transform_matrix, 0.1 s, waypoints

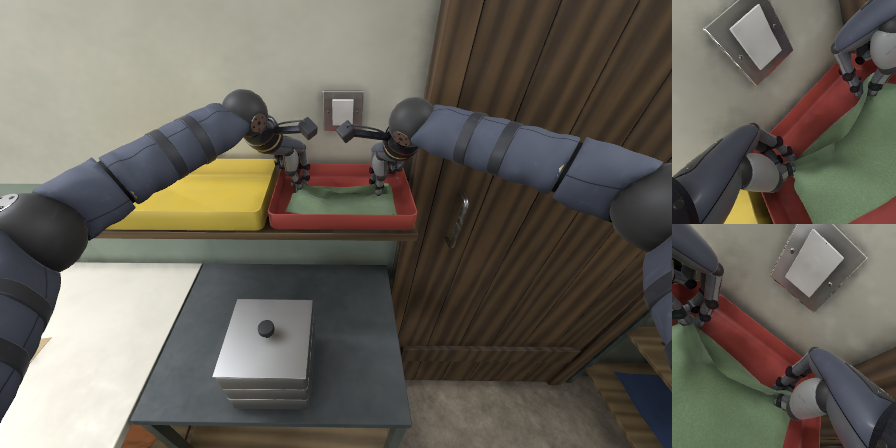R 703 -93 354, 4 4 -100, 100 3 4, 0, tips 14 37 125, 24 49 125, 7 50 126, -10 43 56, -22 42 51. L 715 87 355, -1 -7 -100, -95 32 -1, 0, tips 21 -46 123, 28 -58 126, 5 -47 122, -10 -43 56, -22 -42 51. Base. Head 0 40. Camera 135 0 720, 77 0 -64, 0 -100 0
right matrix: -0.034 0.999 0.040 0.703 0.999 0.033 0.039 -0.093 0.037 0.041 -0.998 0.354; gripper: 0.000; thumb: 0.014 0.037 0.125; index: 0.024 0.049 0.125; middle: 0.007 0.050 0.126; ring: -0.010 0.043 0.056; little: -0.022 0.042 0.051
left matrix: -0.317 -0.949 -0.008 0.715 -0.946 0.316 -0.067 0.087 0.066 -0.014 -0.998 0.355; gripper: 0.000; thumb: 0.021 -0.046 0.123; index: 0.028 -0.058 0.126; middle: 0.005 -0.047 0.122; ring: -0.010 -0.043 0.056; little: -0.022 -0.042 0.051
base: 0.000 0.000 0.000
head: -0.001 0.697

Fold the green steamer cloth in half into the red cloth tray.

right matrix: -0.034 0.999 0.040 0.705 0.999 0.032 0.038 -0.094 0.036 0.041 -0.998 0.353; thumb: 0.020 0.073 0.106; index: 0.017 0.031 0.117; middle: 0.004 0.033 0.115; ring: -0.010 0.042 0.056; little: -0.021 0.042 0.051
left matrix: -0.315 -0.949 -0.006 0.717 -0.947 0.315 -0.067 0.087 0.066 -0.015 -0.998 0.354; thumb: 0.020 -0.073 0.107; index: 0.020 -0.038 0.118; middle: 0.005 -0.040 0.117; little: -0.021 -0.041 0.052
head: 0.016 0.697
